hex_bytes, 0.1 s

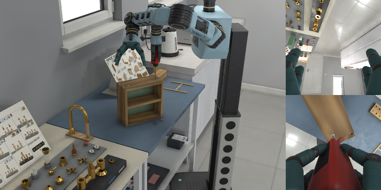R 75 652 1881, 1 100 1, -5 -1 100, 21, tips 19 -18 130, 19 19 130, -19 16 130, -19 -16 130. L -59 544 1502, -5 71 -70, 100 0 -7, 112, tips 19 66 131, 19 -66 131, -19 -66 131, -19 65 132. Base. Camera 1869, 0 43 90, 100 0 0

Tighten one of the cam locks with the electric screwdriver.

7FD805787800800800F1080080080080080080080080080080080080080080080080080080000F800800800800800800800800800800800800800800800
